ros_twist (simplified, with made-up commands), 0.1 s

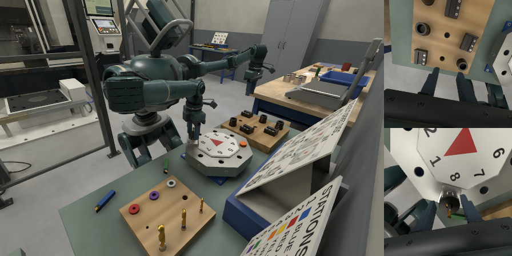R 308 -66 933, 0 1 -100, 92 -40 -1, 50. L 387 337 1038, 0 0 -100, -14 -99 0, 36. Base. Camera 687 -593 1350, -51 69 -51, 79 61 4

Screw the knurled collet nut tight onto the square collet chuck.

right_twist: {linear: {x: -0.001, y: 0.000, z: 0.000}, angular: {x: -0.01, y: -0.04, z: 0.01}}
right_gripper: {position: 0.010}
left_twist: {linear: {x: 0.000, y: 0.000, z: 0.000}, angular: {x: 0.00, y: 0.00, z: 0.00}}
left_gripper: {position: 0.036}
cmd_vel: {linear: {x: 0.000, y: 0.000}, angular: {z: 0.00}}
